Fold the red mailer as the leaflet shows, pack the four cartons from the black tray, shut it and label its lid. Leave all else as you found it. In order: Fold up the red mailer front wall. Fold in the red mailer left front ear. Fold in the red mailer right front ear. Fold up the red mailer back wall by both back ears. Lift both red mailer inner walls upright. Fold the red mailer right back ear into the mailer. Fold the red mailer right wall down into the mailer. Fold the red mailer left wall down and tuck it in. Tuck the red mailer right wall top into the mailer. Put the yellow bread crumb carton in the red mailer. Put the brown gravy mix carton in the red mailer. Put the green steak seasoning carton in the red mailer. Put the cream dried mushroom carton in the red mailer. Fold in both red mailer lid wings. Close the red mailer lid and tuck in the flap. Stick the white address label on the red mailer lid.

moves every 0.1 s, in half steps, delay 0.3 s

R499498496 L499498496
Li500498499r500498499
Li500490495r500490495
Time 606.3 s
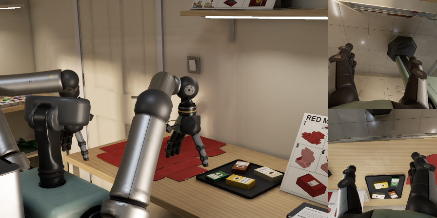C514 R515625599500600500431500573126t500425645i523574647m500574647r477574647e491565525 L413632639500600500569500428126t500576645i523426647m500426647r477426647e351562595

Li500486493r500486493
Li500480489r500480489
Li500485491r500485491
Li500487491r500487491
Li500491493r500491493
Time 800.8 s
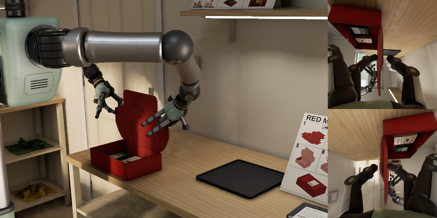C514 R499618675462571560418504443022t500479645i523599632m500519647r477601631e507531565 L442618742554570453569495572021t500520645i523402633m500482646r477398630e337532752

Lr500497497
R500498498
hold
Li500496496
Rt500503500i500504497m500496500r500502498 Lt500497500i500495496m500502500r500498498
Rt500504500m500495500 Lt500495500m500504500
Rt500504500m500495500 Lt500495500m500504500
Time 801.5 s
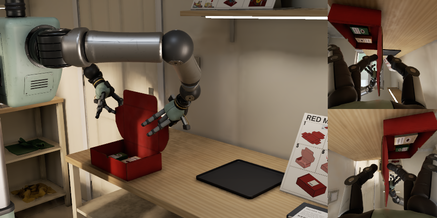C514 R499618675462571560418504443022t500479645i523599632m500519647r477601631e507531565 L442618742554570453569495572021t500520645i523402633m500482646r477399631e337532752

Rt500504500m500494500 Lt500495500m500504500
Rt500504500m500494500 Lt500495500m500504500
Rt500504500m500494500 Lt500495500m500504500
Rt500504500m500494499 Lt500495500m500504500
Rt500504500m500494499 Lt500495500m500504500
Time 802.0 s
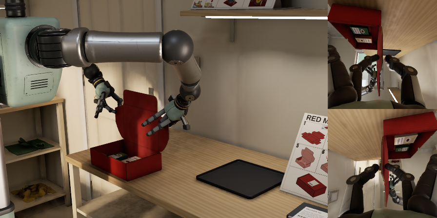C514 R499618675462571560418504443009t500484645i523603629m500512647r477600632e507531565 L442618742554570453569495572010t500514645i523398630m500487646r477400631e337532752

Rt500504500 Lt500495500m500504500
Rt500504500m500499500 Lt500495500m500505500
Rt500502499i500499500m500495498 Lt500497499m500503499
Rt500508496i500496503m500485492r500499500 Lt500491495i500501501m500514493r500500499
Rt500514493i500494505m500475486r500497503 Lt500485492i500504504m500523487r500503502
Rt500516492i500494505m500474485r500494504 Lt500483490i500507506m500526485r500506504
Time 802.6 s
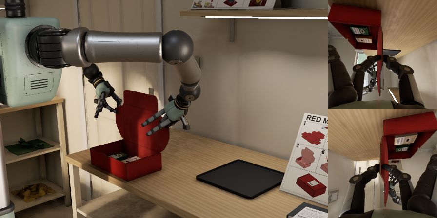C514 R499618675462571560418504443001t500489645i523602630m500507647r477600632e507531565 L442618743554570453569495572000t500508646i523398630m500491647r477400631e337532752

Rt500516492i500494505r500495504 Lt500483491i500508506r500505504
Ri500494505r500494504 Li500507505r500503502
Ri500493504r500493504 Li500506504r500501501
Ri500493504 Li500507504r500501501
Ri500493504r500494504 Li500507504r500503502
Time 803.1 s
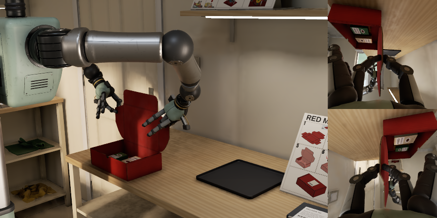C514 R499618675462571560418504443000t500490644i523593637m500505646r477591638e507531565 L442619742553570453569495572000t500507644i523408638m500492646r477410639e337532752

R493498495496510503500i500493504r500493504 L495498493499490504500i500507504r500502501
R482498489491532508500i500493504 L486498482496468511500i500507504
R469496486488550511500i500493504r500497501 L480496471492450514500e451502497
R463496487487554515500i500494503r500498501 L481496465489444514500
R462498493490552520500r500498501 L487496464482446514500
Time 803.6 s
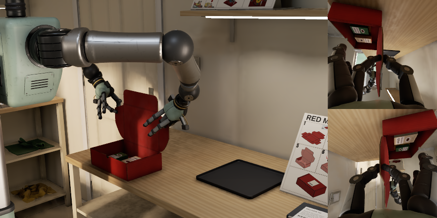C514 R498618675466572561412500452000t500490644i523583642m500505646r477582644e506531562 L441619741555572458562499579000t500507644i523417643m500492646r477415642e333532752

R462500501495550527500e498510490 L495498462476448511500
R461500508502548530500e496518491 L503500461471450506500
R461502508507548527500e495524483 L504500458471452499500
R459506508513548524500 L504504456474452491500
R457508508520548521500 L505506454476452482500
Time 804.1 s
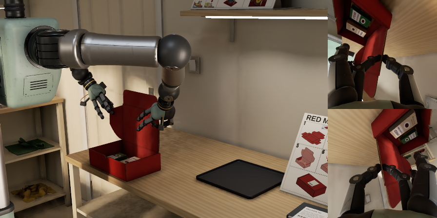C514 R489617673485571569403476503000t500490644i523578645m500505646r477579645e505534554 L438618733565572476511523597000t500507644i523420644m500492646r477416643e322534750

R457510508527546515500 L506508456479452476500
R459512508531544510500m500474484r500499500 L508508458482452471500
R459518498531534502500 L498512460492464469500t500486494i500501500m500528484
R458528482531516484500 L482522461510484466500
R455538470531502472500t500513495r500499500 L470532461521496463500e510564488
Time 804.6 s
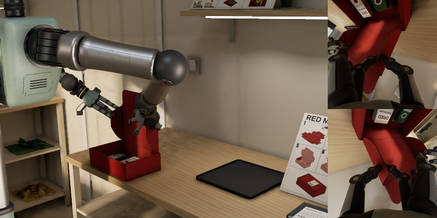C514 R479619675509553584416458535000t500492643i523578645m500506647r477578645e502547550 L439620723584554497476542587000t500506643i523420644m500490647r477416643e315543747

R459546469528498468500e472586514 L468540463526500464500t500487494i500502501m500529483
R464550472527498470500 L473544466526502466500
R471552477525498473500 L476546472523502469500
R476552480523496473500 L479548476523504471500
R479550484521494471500t500511495m500471482 L482544479524504475500
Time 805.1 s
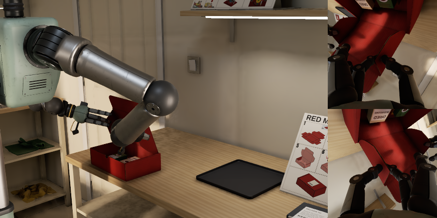C514 R470628668522525594409470529000t500492643i523578645m500507647r477577645e495568550 L431629715596526510483529594000t500505643i523422645m500490648r477416643e317559743

R481546485519494472500 L484542483524506477500
R483546485517494474500e460554512 L487542484522506477500m500530481
R486538489514494479500e464544505 L489534486519506482500e510554466
R488522492 L496518489
L498504492504502497500
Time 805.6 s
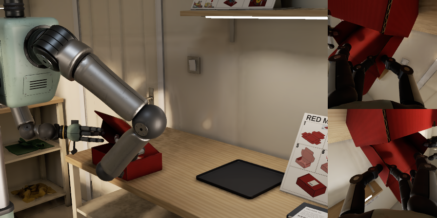C514 R466639664522502598403489522000t500492643i523578645m500507647r477577645e485585554 L426640711600502509491511599000t500505643i523423646m500490648r477416643e323578735

R494502499
hold
Rt500506498m500483491 Lt500488495
Rt500501500m500498500
Rt500499500m500501500
hold
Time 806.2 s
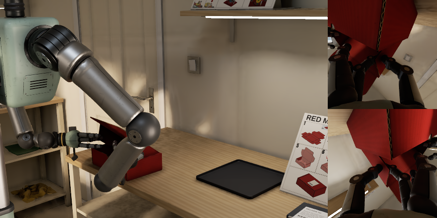C514 R466640663522500598403491521000t500492643i523578645m500507647r477577645e482587554 L425641711600500508492508599000t500505643i523423646m500490648r477416643e323581732

Rt500499500m500500499
Rt500499500m500500499
Rt500495500i500502499m500504499r500502499
Rt500489501i500513493m500511499r500512494
Rt500483501i500516491m500513499r500514492
Rt500479501i500516490m500512500r500517490 Lt500489495m500531480
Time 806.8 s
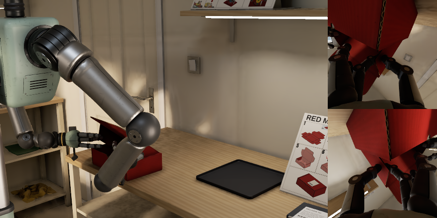C514 R465641663521500598403491521004t500488643i523578645m500510647r477577645e482587554 L425641711600499508492508599000t500506643i523423646m500490648r477416643e323581732

Rt500480500i500513491m500509500r500515490
Rt500484499i500510493m500505500r500511492
Rt500498500i500506495r500506495
Rt500506501
Rt500509501i500502498r500503497
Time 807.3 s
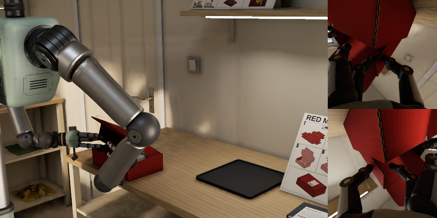C514 R465641663521500598403491520045t500463644i523601631m500526647r477601631e482588554 L425641711600499508492508599000t500506643i523423646m500491647r477416643e323581732

Rt500508501i500503497
Rt500505500
hold
Ri500504497
hold
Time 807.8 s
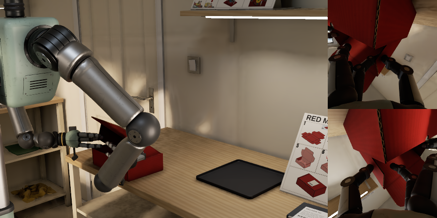C514 R465641663521500598403491521037t500471645i523600632m500526647r477601631e482587554 L425641711600499508492508599000t500506643i523423646m500491647r477416643e323581733

Ri500502498 Lt500490496m500531479
Rt500502499
hold
Rt500502499
R493496495t500502500
R483490487t500502500e492500477
R473484479e488500468
R471480477
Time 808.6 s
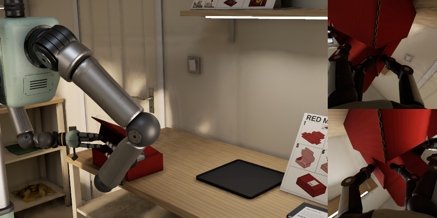C514 R465641663521500598403491521036t500472645i523602629m500526647r477601631e482587554 L425641711600499508492508599000t500506644i523423646m500491647r477416643e323581732

R478478472500498508500
R494476458499498529500
R507474450499496545500
R511474449498496553500t500499500 Lm500532478
R510476459497496556500t500499500
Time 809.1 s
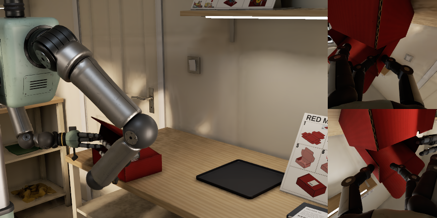C514 R460636656520503598404482520035t500473645i523602629m500526647r477601631e482584545 L425641711600499508492508599000t500506644i523423646m500491647r477416643e323581732

R509476474497496558500
R506476487497496556500
R503476493497496556500
R501478494497496558500
R501478494498494555500e509454482
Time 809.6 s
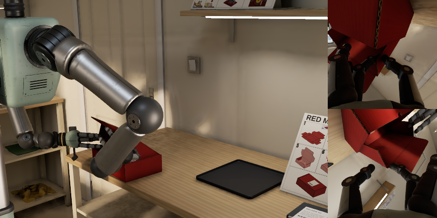C514 R462629647511514598425437518035t500473645i523602629m500526647r477601631e486568532 L425641711600499508492508599000t500506644i523423646m500491647r477416643e323581732

R503478495498494555500e509456484
R503478495497496556500
R503478495497496556500
R503478495497496556500
R502478500497496556500
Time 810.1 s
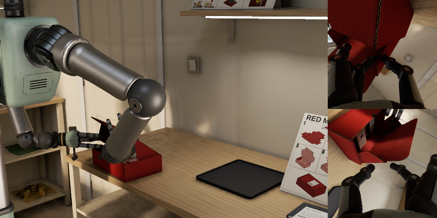C514 R463624645498520598467407518035t500472645i523602629m500526647r477601631e487556526 L425641710600500508492508599000t500506644i523423646m500491647r477416643e323582733

R502476508497496556500
R499478518498496551500
R489482529497496539500
R476488535499498525500
R467494541
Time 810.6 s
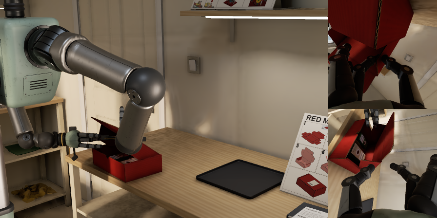C514 R463618646485519597512403521035t500472645i523602629m500526647r477601631e487550524 L425641711600500508492508599000t500506644i523423646m500491647r477416643e323581733

R463498542
R465498539e515526538
R468500537
R470500534
R468500533
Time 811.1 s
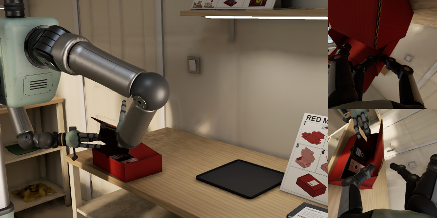C514 R455616658481517597527406522035t500472645i523602629m500526647r477601631e491557532 L425641711600500508492508599000t500506644i523423646m500491647r477416643e323581733

R468498533
R475498527
hold
hold
hold
